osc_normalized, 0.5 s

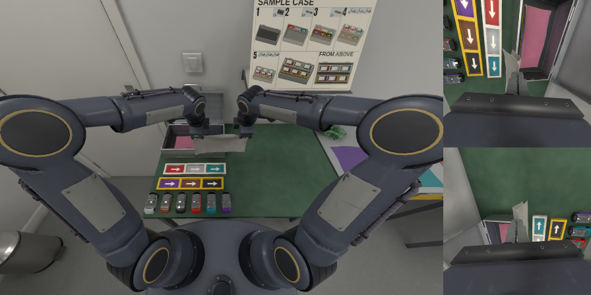R 491 -89 227, 27 1 -96, -96 -2 -27, 2. L 487 92 227, 27 1 -96, 96 2 27, 2. Base. Head 0 52. Camera 48 0 706, 61 0 -79, 0 -100 0

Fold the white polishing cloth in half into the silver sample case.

[0.146, 0.467, 0.010, -0.005, -0.031, -0.012, 0.98, 0.163, 0.466, 0.011, -0.007, -0.036, -0.019, 1.00, 0.000, 0.000, 0.000, 0.000, 0.000]
